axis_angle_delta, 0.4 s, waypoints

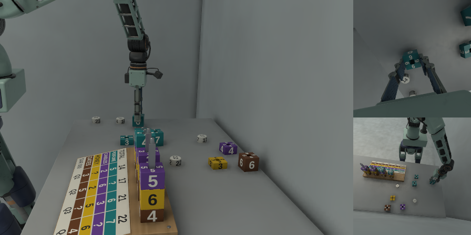R 488 239 852, 0 0 -100, -24 -97 0, 43. Base. Camera 308 -993 1197, 25 93 -27, 97 -25 4

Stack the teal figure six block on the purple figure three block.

position: -1.5 -13.2 7.7; rotation: -0.02 -0.12 0.99 2.3; gripper: 3.2
base: 0.0 0.0 0.0
